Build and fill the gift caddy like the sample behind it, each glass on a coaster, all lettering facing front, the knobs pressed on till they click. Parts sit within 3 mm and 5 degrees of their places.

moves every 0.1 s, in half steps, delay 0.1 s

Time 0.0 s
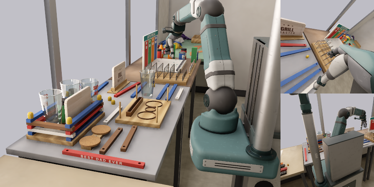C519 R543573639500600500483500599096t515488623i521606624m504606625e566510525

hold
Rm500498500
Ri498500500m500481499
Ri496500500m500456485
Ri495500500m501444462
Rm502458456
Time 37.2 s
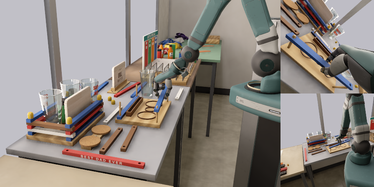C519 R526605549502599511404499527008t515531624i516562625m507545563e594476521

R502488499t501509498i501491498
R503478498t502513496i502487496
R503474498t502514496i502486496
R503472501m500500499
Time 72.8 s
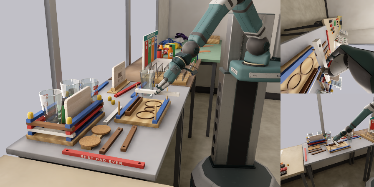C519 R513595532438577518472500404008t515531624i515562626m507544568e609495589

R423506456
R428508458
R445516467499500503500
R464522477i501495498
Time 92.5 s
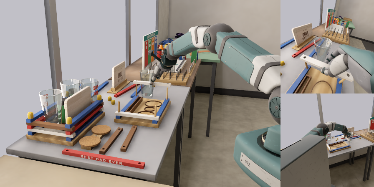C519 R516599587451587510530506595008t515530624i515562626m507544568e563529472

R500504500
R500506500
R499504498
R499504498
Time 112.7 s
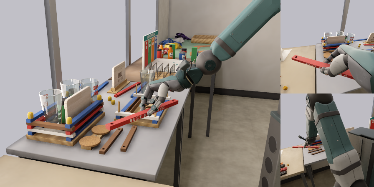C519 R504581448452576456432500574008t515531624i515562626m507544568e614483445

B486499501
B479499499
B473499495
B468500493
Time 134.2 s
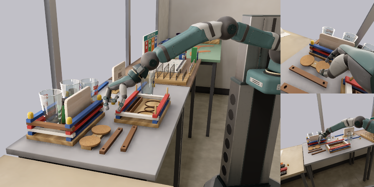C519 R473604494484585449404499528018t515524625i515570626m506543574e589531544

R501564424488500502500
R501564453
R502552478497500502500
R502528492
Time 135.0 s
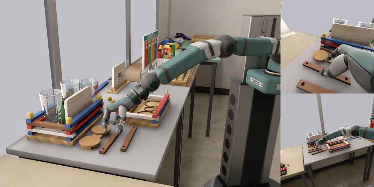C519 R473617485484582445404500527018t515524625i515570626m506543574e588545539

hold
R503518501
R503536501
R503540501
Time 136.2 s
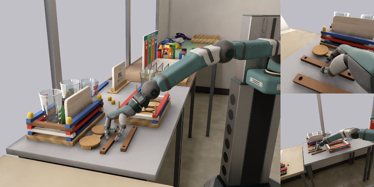C519 R474625485484582445404500527006t516532624i515563625m507543572e587551539

Rm500500497
R501496502m500500497
R501470502m500500497
R499440503
R500414512500502500500m500500497
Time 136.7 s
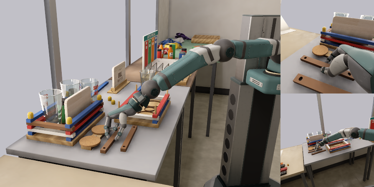C519 R474619486484582445404499527007t516532624i516562625m507543568e587546539

R498402524500504500500
R497404543500506500500
R497416561500508500500t500506499m500501498
R500434578500510500500
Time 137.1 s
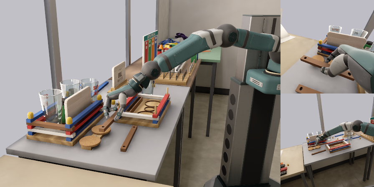C519 R473601493482582445405499531007t516532624i516562625m507543566e590529544

R500448590502512499500t500508498i501493498
R500464598501514497500t500506499i500495499
R503478604500514500500
R507488606500514500500
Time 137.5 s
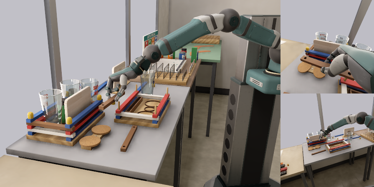C519 R473591513477582447408500540007t515532624i515563625m507544564e593516553

R511494606502514499500t501506498i501493498
R513498605502514499500t501505498i501494498
R514500600500514500500i501494499
R515500583499512498500
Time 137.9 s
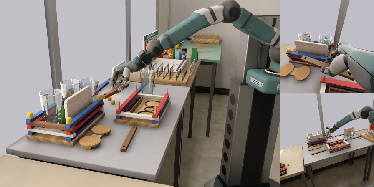C519 R476590538471582451414499550007t516532624i515563625m507544564e596509561

R512500562499510498500t500506499
R507502533
R501500511i501494498
hold
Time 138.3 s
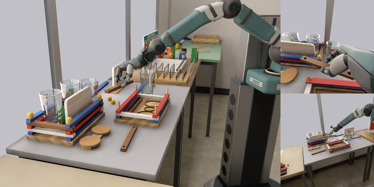C519 R478590546469582452416500554007t515532624i515563626m507544564e597507564

Rt501505499i501495499m500500501
hold
hold
Rt500504499 B501500499
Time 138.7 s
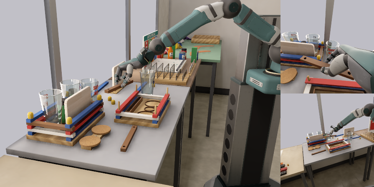C519 R478590546469582452416500554007t516532624i516563626m507544565e597507565

Ri500496498m500500501 B505500498
Rt500503499i500496499m500500502 B511500495
B518500492
Rt501504499i501495499 B524500490
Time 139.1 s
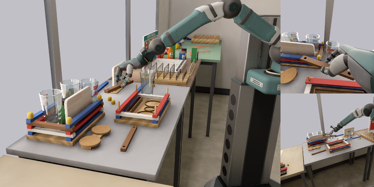C519 R478590545468582452417500555007t515532624i515563625m507544566e597507561

Rt501505499 B530500488
Ri501494499 B535500486
Rm500500499 B539499484
B544499481
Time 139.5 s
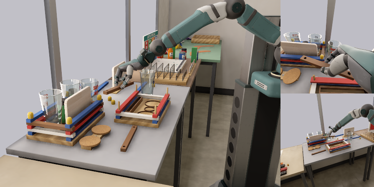C519 R478590538466582454419500559007t516532624i516563626m507544567e598507549

Ri500495498 B550499480
R500500500t500504499i500496498m500500501 B554499478
B558499476
B561499474
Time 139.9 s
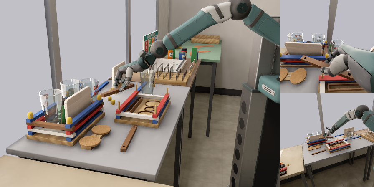C519 R477590529464582456423500564007t516531624i515563625m507544566e598507531

Rt501506499i501495499 B564498473
Ri501494499 B567498471
Rm500500499 B569498472
Rt500506498m500500498 B571498471
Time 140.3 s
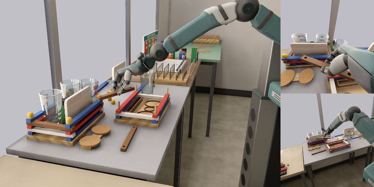C519 R475590515459582459429500571007t516532625i515563625m507544567e596507508

Rt500505498 B572498469
Rt500504499i501495499m499500500 B572498470
R501500502500500500500i500496499 B573498470
Rm500500502 B573498469
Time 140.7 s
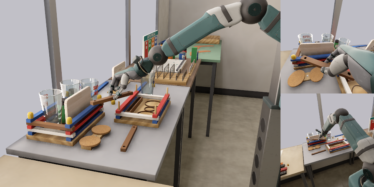C519 R472590502456582463436500577007t516531624i516563626m506544566e591507483

B572498469
B571498470
B569498471
B567498472
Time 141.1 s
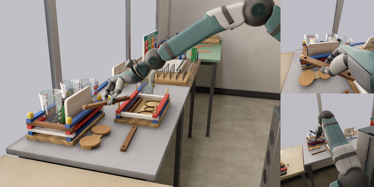C519 R468590490453582467443500582007t516531625i515563625m507544567e585507459

B564498474
B561498475
B558498476
B554498478
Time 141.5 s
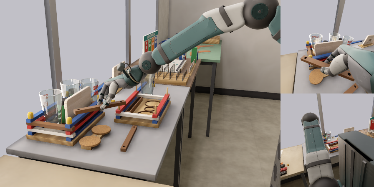C519 R463590478450582472451500587007t516531625i515563625m507544567e577507439

R500500500 B549499481
B544499483
R499500498 B540499484
B535499486
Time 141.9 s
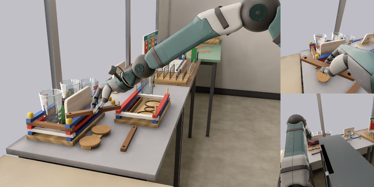C519 R459590471449582474455500590007t516531625i515563625m507544567e571507424

B529499489
B522499491
B517499493
B511500496
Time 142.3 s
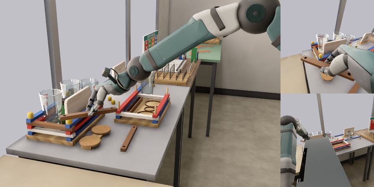C519 R457590466448582476458500591007t516531625i515563625m507544567e567507417

B506500498
B504500494
B509499484
B517499471
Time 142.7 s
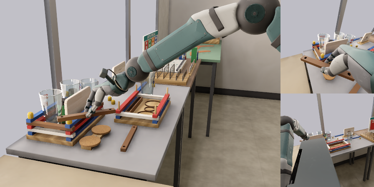C519 R456590466448582477460500591007t516531625i515563625m507544567e566507415

R499498498 B525499462
R500498500 B533498454
R501500502 B539498444
B543497437
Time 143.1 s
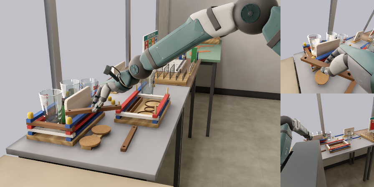C519 R462590481445582485475500597007t516531625i515563625m507544567e563507413

R500500500 B546497431
R501500502 B549497428
B550496426
R500500500 B549496425
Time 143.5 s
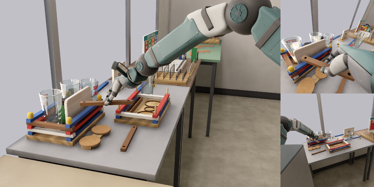C519 R472590496443582496494500600007t516532625i515563625m507544567e557507411

B547497429
B544497435
B539497441
B533498450
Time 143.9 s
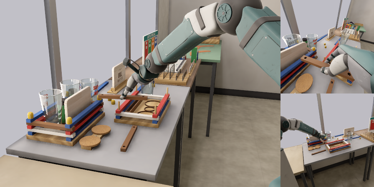C519 R489590513444582510518500598007t516532625i515563625m507544567e552507410

R501500502 B526498462
R499500498 B518499474
B510499486
R499500498
